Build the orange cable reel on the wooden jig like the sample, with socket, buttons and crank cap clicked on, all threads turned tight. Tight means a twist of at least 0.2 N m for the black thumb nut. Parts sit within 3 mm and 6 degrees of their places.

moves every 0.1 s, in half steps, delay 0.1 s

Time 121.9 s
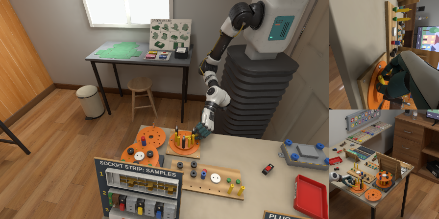C541 R533663388432572487518500402010t515529625i515565625m506543574r491540566l479539559e567630496

hold
hold
hold
R503496500
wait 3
R502498499500502500500t500506500i500496500
hold
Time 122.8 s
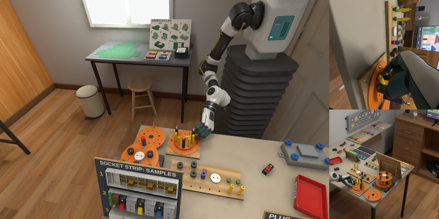C541 R534663388432572487518500402008t515531625i515564625m506543574r491540566l479539559e567630496

Rt500505500i501496500
Rt500505500i501496500
Rt500505500i501496501
Rt500501500i499500500
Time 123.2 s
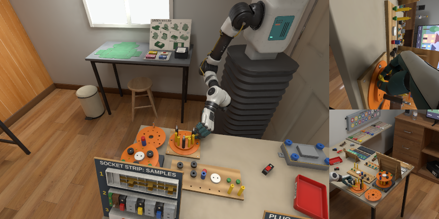C541 R534663388432572488518500402001t515536625i516560626m506544574r491540566l479539559e567630496

Rt500505498i500495498m500500499l500501499
Rt501509496i501491496m500500497r500500497l501500497
Rl501500497
Rt501509497m500500497r500500497l501500497
